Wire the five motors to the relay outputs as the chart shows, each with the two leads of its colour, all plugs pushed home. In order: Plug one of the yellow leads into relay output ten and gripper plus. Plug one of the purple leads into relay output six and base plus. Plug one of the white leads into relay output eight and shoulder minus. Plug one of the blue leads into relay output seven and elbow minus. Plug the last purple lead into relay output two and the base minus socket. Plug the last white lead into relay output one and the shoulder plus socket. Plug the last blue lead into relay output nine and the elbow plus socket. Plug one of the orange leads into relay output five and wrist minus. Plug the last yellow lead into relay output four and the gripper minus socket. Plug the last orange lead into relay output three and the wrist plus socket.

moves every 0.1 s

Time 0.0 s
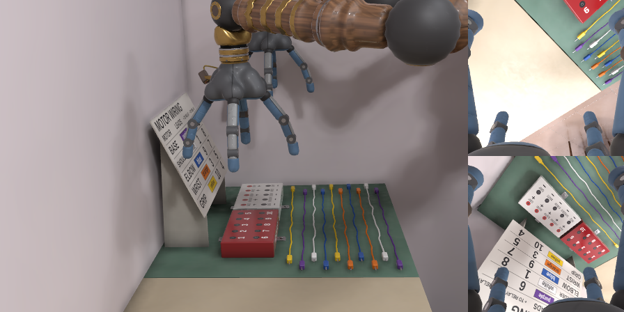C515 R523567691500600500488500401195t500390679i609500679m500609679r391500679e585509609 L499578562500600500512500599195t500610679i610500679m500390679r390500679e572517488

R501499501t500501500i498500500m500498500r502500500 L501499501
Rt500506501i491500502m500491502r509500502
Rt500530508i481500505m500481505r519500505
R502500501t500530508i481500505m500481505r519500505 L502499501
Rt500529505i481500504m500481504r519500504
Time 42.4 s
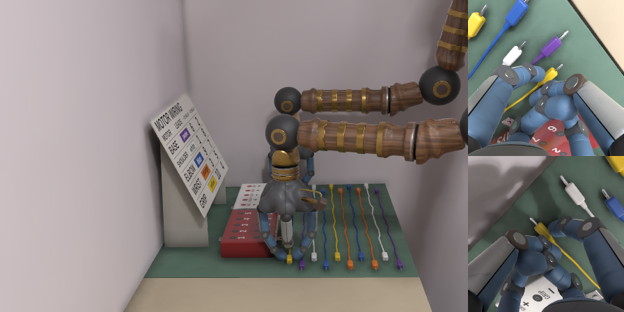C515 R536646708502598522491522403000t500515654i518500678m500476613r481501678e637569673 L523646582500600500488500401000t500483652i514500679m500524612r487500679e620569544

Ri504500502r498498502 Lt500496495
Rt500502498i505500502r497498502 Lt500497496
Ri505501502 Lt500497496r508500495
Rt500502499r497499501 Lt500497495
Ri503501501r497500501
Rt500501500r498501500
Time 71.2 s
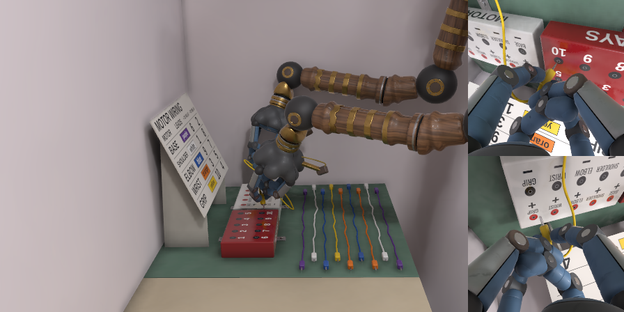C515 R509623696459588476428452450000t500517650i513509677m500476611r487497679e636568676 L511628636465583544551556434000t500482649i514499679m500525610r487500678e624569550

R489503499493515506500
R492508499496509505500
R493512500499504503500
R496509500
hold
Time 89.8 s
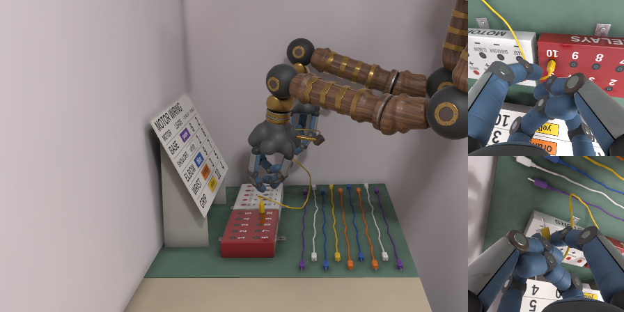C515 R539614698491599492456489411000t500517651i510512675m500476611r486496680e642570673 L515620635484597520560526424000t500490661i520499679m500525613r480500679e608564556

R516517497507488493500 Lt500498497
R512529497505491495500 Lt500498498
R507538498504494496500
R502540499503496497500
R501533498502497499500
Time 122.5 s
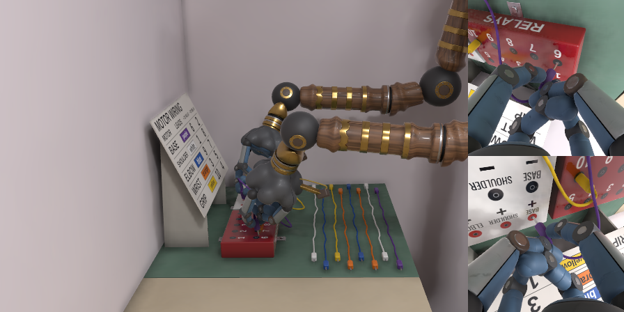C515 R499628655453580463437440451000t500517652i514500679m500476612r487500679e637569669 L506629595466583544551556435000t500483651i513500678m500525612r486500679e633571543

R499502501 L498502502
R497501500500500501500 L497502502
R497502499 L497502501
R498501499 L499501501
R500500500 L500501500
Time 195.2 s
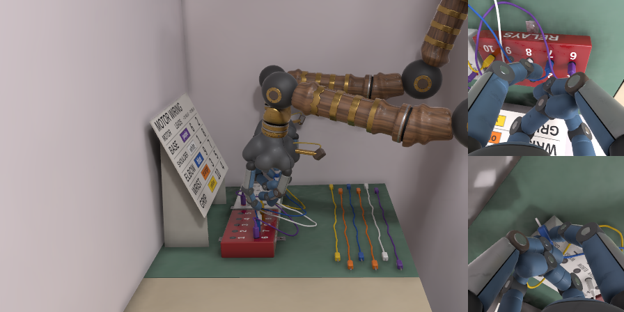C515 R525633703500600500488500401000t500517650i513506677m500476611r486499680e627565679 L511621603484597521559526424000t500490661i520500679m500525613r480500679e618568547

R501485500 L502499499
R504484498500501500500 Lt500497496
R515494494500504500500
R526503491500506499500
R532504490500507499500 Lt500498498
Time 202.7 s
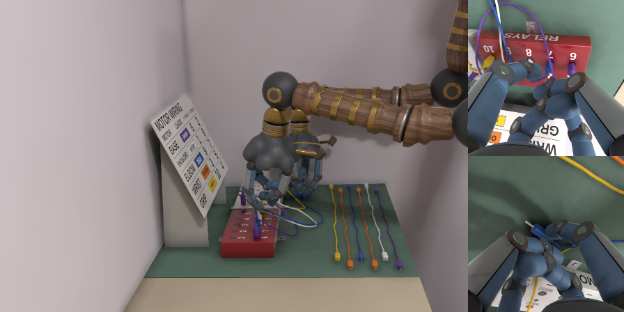C515 R541646692497600494459493409000t500518650i513500678m500475610r484500679e644570669 L512621603484597521559526424000t500489661i520500679m500525613r480500679e618568547

R501488500
R502471501501498500500 Lt500497496
R502458503501496499500
R501453505501495499500
R498455507501494499500
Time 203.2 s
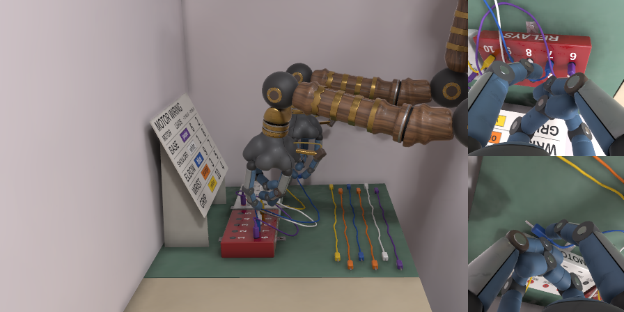C515 R542629694497600495464494407000t500517649i513500678m500476611r484500679e644570670 L512621603484597521559526424000t500489660i520500679m500525613r480500679e618568547

R488463511502492499500
R478474515503489499500
R470489518503485498500
R469506517503485498500
R477524511502492499500 Lt500499500
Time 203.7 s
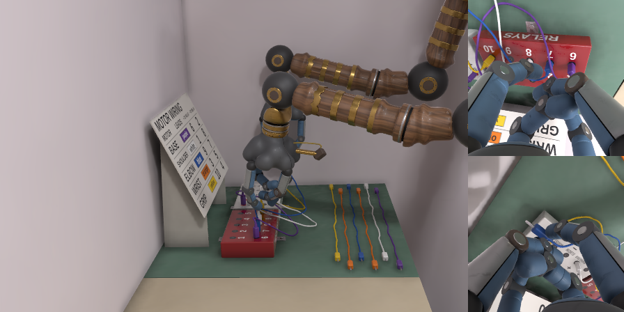C515 R529619702501600500486500401000t500518649i513500678m500475611r484500679e629566678 L511621603484597521559526424000t500489659i520500679m500525613r480500679e618568547

R488534503
R495531498 Lt500500501
R499522497 Lt500500501
R501510497501499502500 Lt500500501
Lt500500501
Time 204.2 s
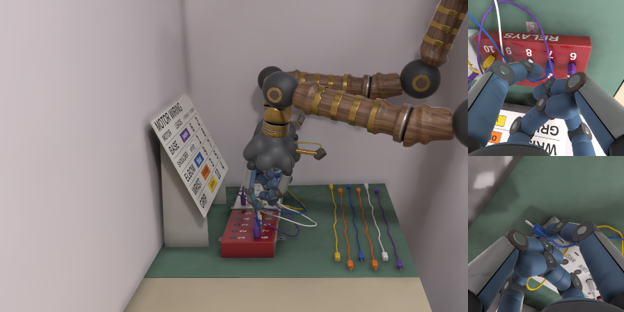C515 R525633703501600500487500401000t500517650i513500678m500475611r484500679e626565679 L512621603484597521559526424000t500489661i520500679m500525613r480500679e618568547

R501500499500500501500
Lt500497496
R501501500
R501506499
R501510499
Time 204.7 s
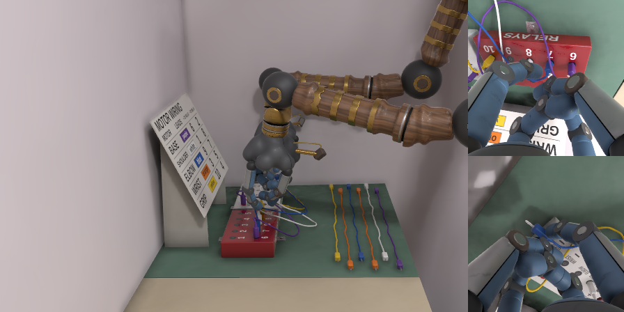C515 R525634703500600500488500401000t500518649i513500678m500476611r484500679e627565679 L512621603484597521559526424000t500489660i520500679m500525613r480500679e618568547

R501508500 Lt500498498
R501506501
R501509502t500503497i498499499 Lt500499499
R501511502t500503498i499498501 Lt500499500
Ri499498501
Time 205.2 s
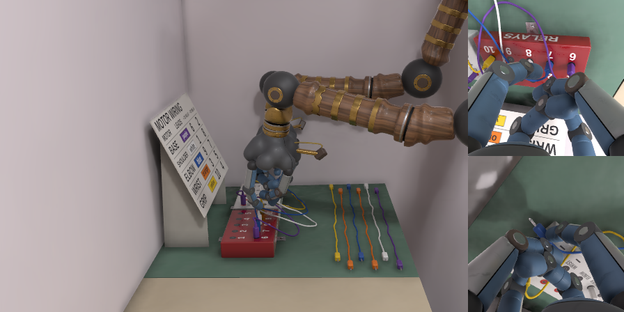C515 R525637703500600500488500401000t500518650i510503675m500475610r483500679e626565679 L512621603484597521559526424000t500489659i520500679m500525613r480500679e618568547

Rt500503498m500499503 Lt500499500
Rt500503498i500497501 Lt500500501
Rt500503499i500498501
Rt500504497 Lt500500501
R500508500t500504495i498499500 Lt500500501
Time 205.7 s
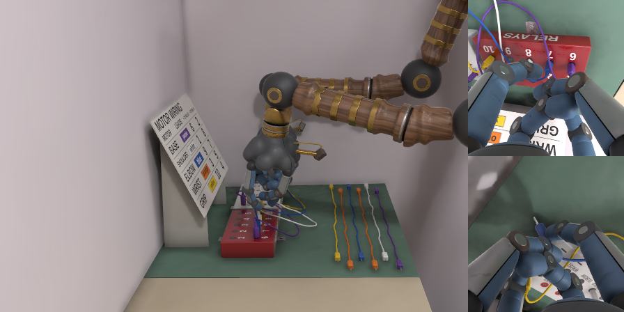C515 R525639704501600500488500401000t500517653i512501677m500476611r484499679e626565679 L511621603484597521559526424000t500490661i520500679m500525613r480500679e618568547

Rt500503496i496502498m500498502r503501499
Rt500503496i495502497 Lt500497496
Rt500503496i495501498r502500499
Rt500504495i496500498
hold
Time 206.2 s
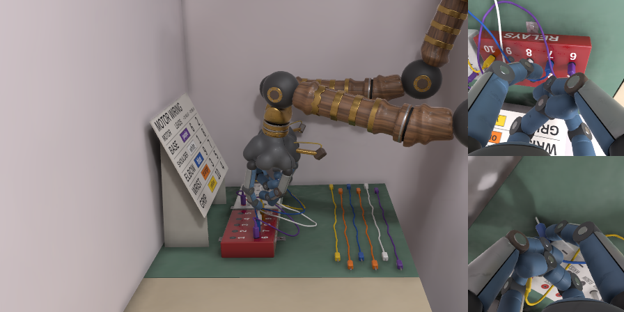C515 R525639704500600500488500401000t500518650i512501677m500476611r484499679e627565679 L512621603484597521559526424000t500489660i520500679m500525613r480500679e618568547

hold
R500493499
R501487499
R501484498
R501485498 Lt500499500
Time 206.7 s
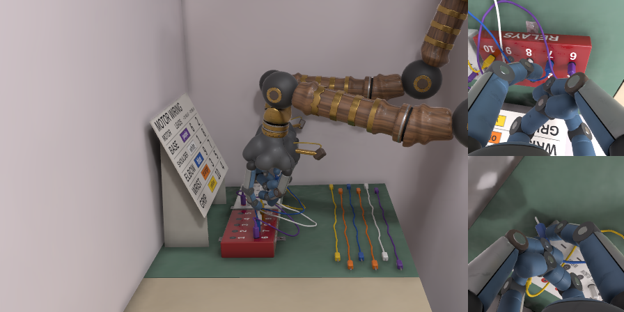C515 R525636704500600500488500401000t500518650i512501677m500475610r483499679e627565679 L512621603484597521559526424000t500489659i520500679m500525613r480500679e618568547

R501490499
Lt500500501
Lt500500501
Lt500500501
R501497498499501500500 Lt500500501
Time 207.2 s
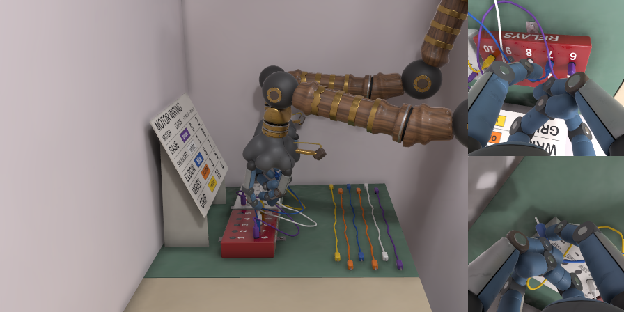C515 R525633703500600500488500401000t500518650i512501677m500476611r483499679e627565679 L512621603484597521559526424000t500490662i520500679m500525613r480500679e618568547

R502484493496506502500
R503470487492511505500 Lt500497496
R504465485490513506500
R503466485490513506500
R500473484490513506500
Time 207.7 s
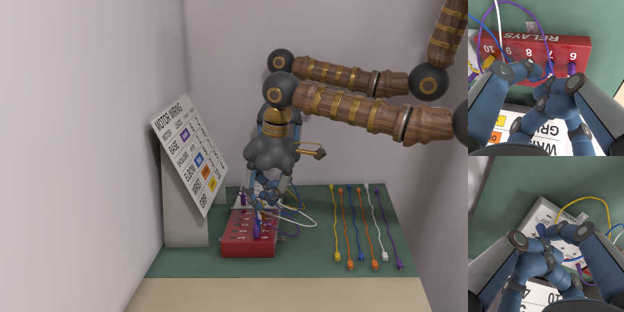C515 R526621698492599489472487405000t500518650i512501677m500476611r483499679e632567677 L512621603484597521559526424000t500489660i520500679m500525613r480500679e618568547

R497480482489513505500
R495489482489513505500
R493495483490513506500
R493498483490514506500
R493499482489514506500 Lt500499500
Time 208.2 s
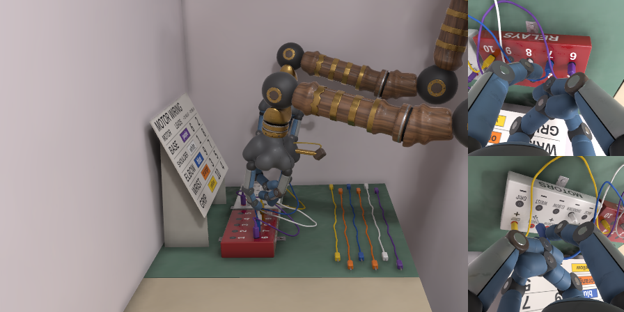C515 R522613687475593473450464421000t500517650i512501677m500476611r483499679e637569674 L512621603484597521559526424000t500489659i520500679m500525613r480500679e618568547

R492500482490513506500
R491501481490513507500 Lt500500501
R492502482490513507500 Lt500500501
R494505485490512506500 Lt500500501
R495517487493510505500 Lt500500501
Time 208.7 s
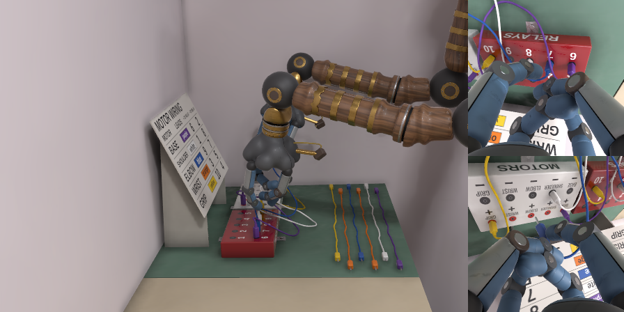C515 R517614677458583464438445445000t500518649i512501677m500476611r483499679e644571669 L512621603484597521559526424000t500490662i520500679m500525613r480500679e618568547

R496528490496506504500
R498529494 Lt500497496
R500524498500501501500
R502514499
hold
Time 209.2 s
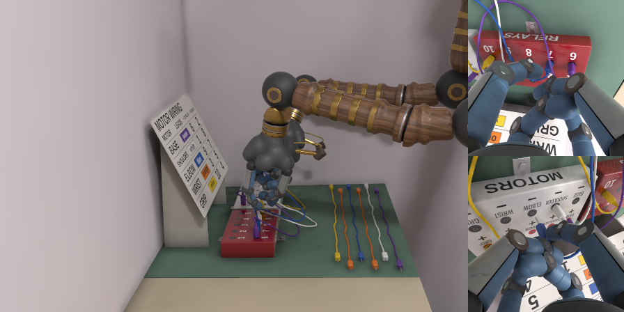C515 R515627674454581463436441450000t500518650i512501677m500475610r483499679e647571667 L512621603484597521559526424000t500489660i520500679m500525613r480500679e618568547

R502499500500500500500 Lt500498498
R501499500
Lt500499499
R502502500 Lt500499500
R503505501
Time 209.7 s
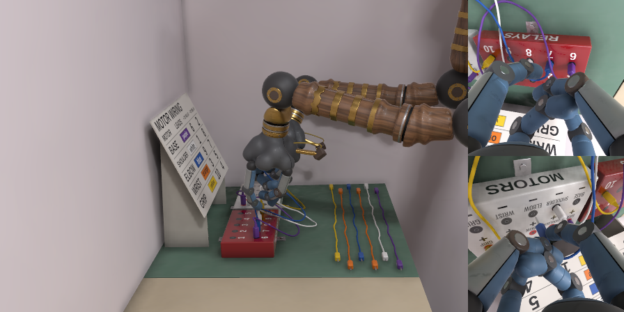C515 R515628675454581463436441450000t500518650i512501677m500476611r483499679e647571667 L512621603484597521559526424000t500489659i520500679m500525613r480500679e618568547

R501505501 Lt500499500
R499502500 Lt500500501
R497501499
R497501498 Lt500500501
R498501499 Lt500500501
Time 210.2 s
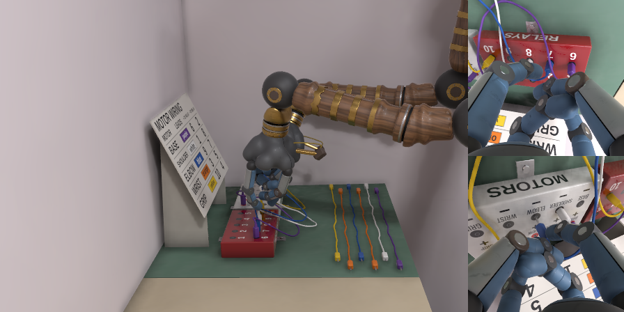C515 R514630675454581463436441450000t500518650i512501677m500476611r483499679e646571668 L512621603484597521559526424000t500489661i520500679m500525613r480500679e618568547

R500501500
R505501500 Lt500497496
R510501500501500499500
R507500498504500495500
R501499497508500490500
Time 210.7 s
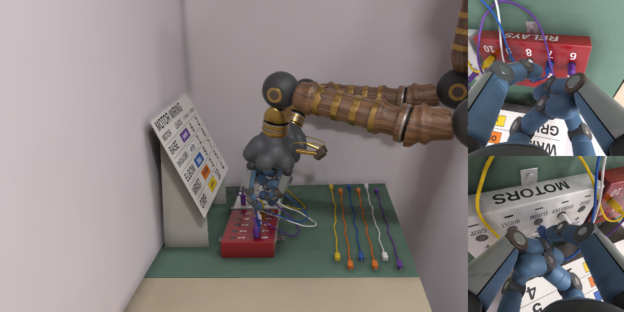C515 R517631675456583466435444449000t500518650i511502677m500475610r483500679e647571667 L512621603484597521559526424000t500489660i520500679m500525613r480500679e618568547

R498499497510500487500
R497499497510500486500
R498498497510500486500
R499499498509500488500
R500502499506500493500 Lt500499500
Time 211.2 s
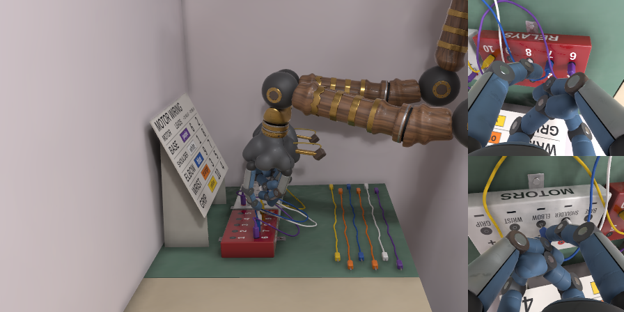C515 R516631674477596482424471441000t500518649i511502677m500476610r483500679e635569670 L511621603484597521559526424000t500489659i520500679m500525613r480500679e618568547

R501506499502500497500
R502507499 Lt500500501
R502506500 Lt500500501
R503506500 Lt500500501
R503506500 Lt500500501
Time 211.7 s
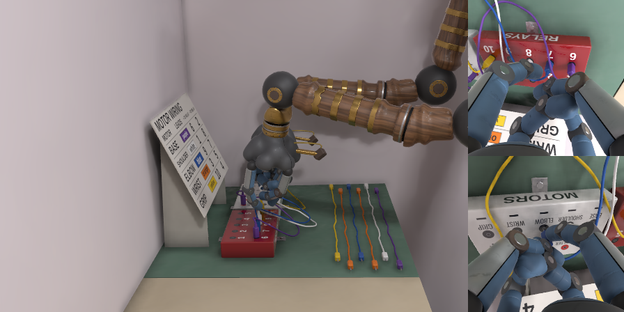C515 R516633675480597484424474441000t500519648i511502677m500476610r483499679e634568670 L512621603484597521559526424000t500490662i520500679m500525613r480500679e618568547

R503505501
R503505501 Lt500497496
R503504500
hold
hold
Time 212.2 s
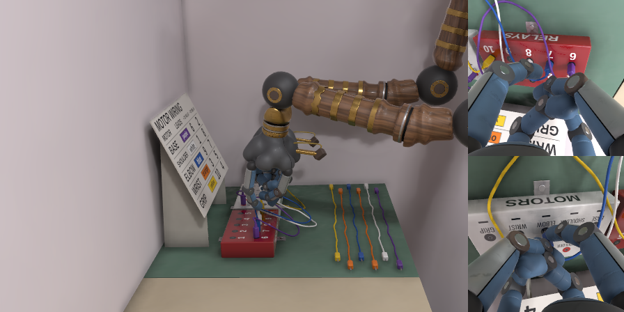C515 R517634675480597484424474441000t500519647i511502677m500476610r483500679e634568670 L512621603484597521559526424000t500489660i520500679m500525613r480500679e618568547

Lt500498498
hold
Lt500499499
Lt500499500
hold
Lt500499500
Lt500500501
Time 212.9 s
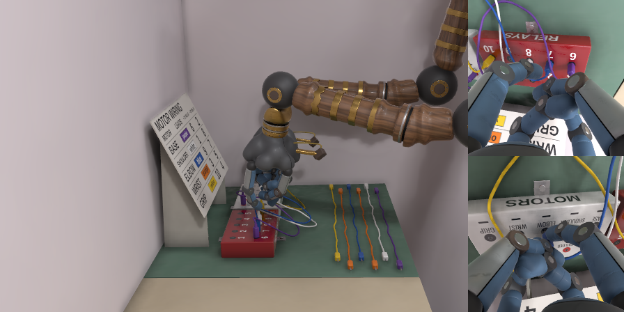C515 R517634675480597484424474441000t500519647i511502677m500476610r483500679e634568670 L512621603484597521559526424000t500488660i520500679m500525613r480500679e618568547

Rt500496507i504500500m500499502r501500500
Rt500494509r500501500 Lt500500501
Rt500495509i505500501r501500500 Lt500500501
Rt500495508i505500500r500500499
Ri505500500m500499503r501500499 Lt500497496
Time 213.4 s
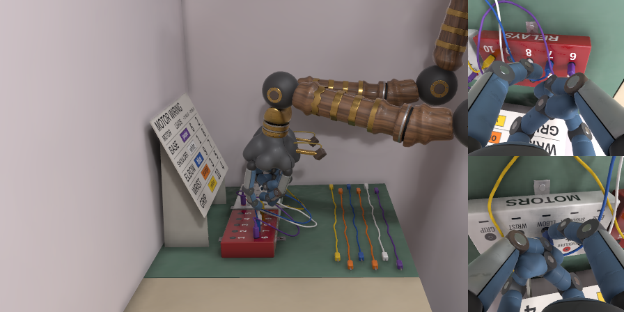C515 R517634675479597484424474441000t500518650i516502677m500476610r483500680e634568670 L512621603484597521559526424000t500491663i520500679m500525613r480500679e618568547

Rt500493507i505500500m500498502
Rt500493504i504500500
Rr502499499
Rm500499503r502499500
Rt500497505
Rt500498505r502500500
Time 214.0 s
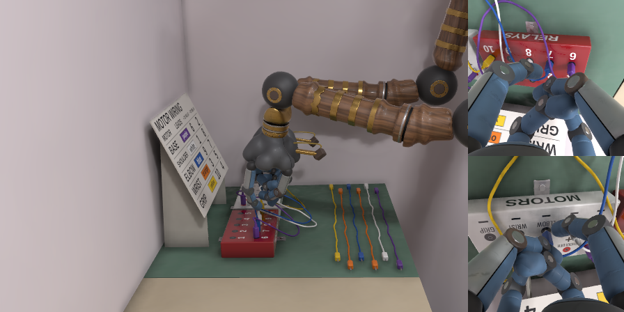C515 R517634675480597484424474441000t500516648i522502677m500475611r483500680e634568670 L512621603484597521559526424000t500489659i520500679m500525613r480500679e618568547

hold
Rt500498506r501501499 Lt500499500
Rt500497508r501501499
R502504499t500497509 Lt500500501
R502506499t500495510 Lt500500501
R501508498t500491513 Lt500500501
R500510498t500486518r500501499 Lt500500501
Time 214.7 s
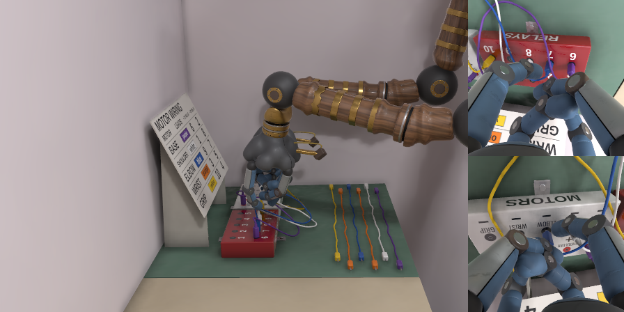C515 R516634675479597484424474441000t500518651i522502677m500476611r483500679e634568670 L512621603484597521559526424000t500490662i520500679m500525613r480500679e618568547

R502511499t500480521
R503509500t500477521r500500499 Lt500497496
R505511501t500479517r500499500
Rt500484512
Rt500487508
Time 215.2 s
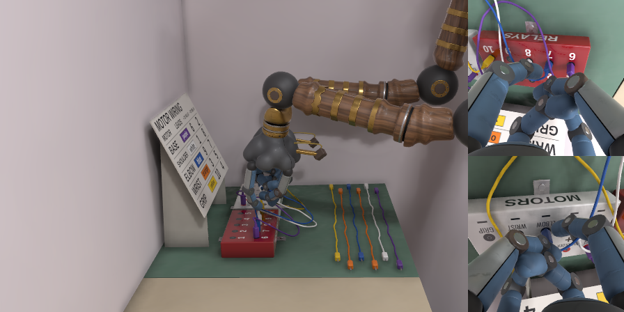C515 R516634675479596484424474441000t500515653i522502677m500476611r483501679e634568670 L512621602484597521559526424000t500489660i520500679m500525613r480500679e618568547

R503511500t500488506r500500501
R502508499t500489506
R502505499t500488508
R502495499t500490511
R503483499t500492513 Lt500499500
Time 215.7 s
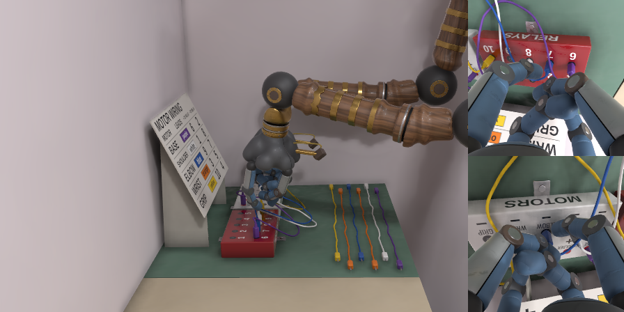C515 R516634675480597484424474441000t500510649i522502677m500474613r483500680e634568670 L512621603484597521559526424000t500489659i520500679m500525613r480500679e618568547

R505474499t500499508
R508469499t500506501 Lt500500501
R510473498t500507499i499499500r499500499 Lt500500501
R511482497t500504500i499499501 Lt500500501
R508490498t500501502i498499502r498500500 Lt500500501
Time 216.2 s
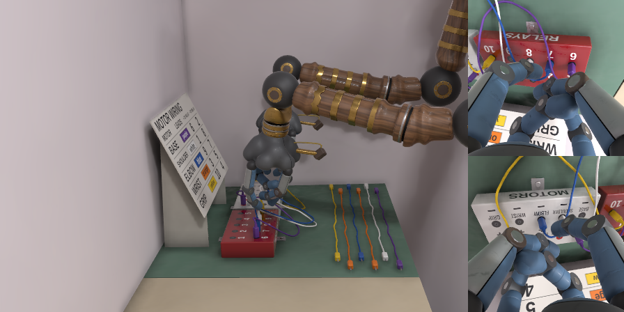C515 R520622675479597484424474441000t500511657i521502677m500475613r483500679e637569669 L512621603484597521559526424000t500489661i520500679m500525613r480500679e618568547

Ri499499502r498500500
Rt500500502i499499501 Lt500497496
Rt500500502i499499500
Rt500500502
Rt500501500
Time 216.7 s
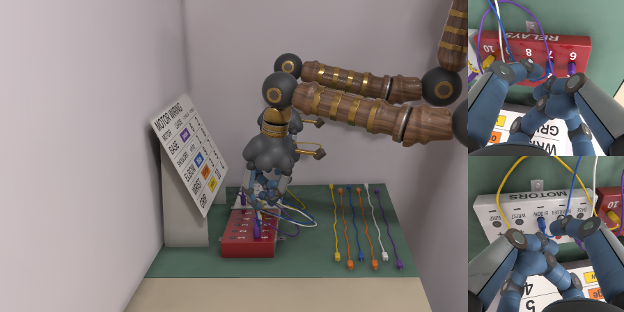C515 R521621674480597484424474441000t500509663i520500679m500475613r481500679e637569669 L512621603484597521559526424000t500489660i520500679m500525613r480500679e618568547

Rt500503496 Lt500498498
hold
Lt500499499
R502499500501499500500t500502498e497499497 L502499499499501500500t500499500
R509498501502493499500e498500496 L508498496497507499500
R516497502504486497500 L515497492496514499500t500499500
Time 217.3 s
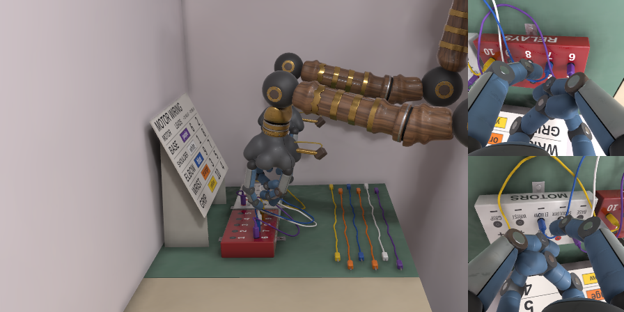C515 R523620675481597484426476437000t500512659i520500679m500475613r481500679e638569668 L513620602486597519556524421000t500489660i520500679m500525613r480500679e618568547

R519496503505483497500 L518497490495517499500t500500501
R520496503505483497500t500501500 L518496490494517498500
R520496503505483497500 L517496490494517498500t500500501
R519496503506483497500 L517497490494517498500t500500501
R519497503506483496500t500500501 L518497491494517498500
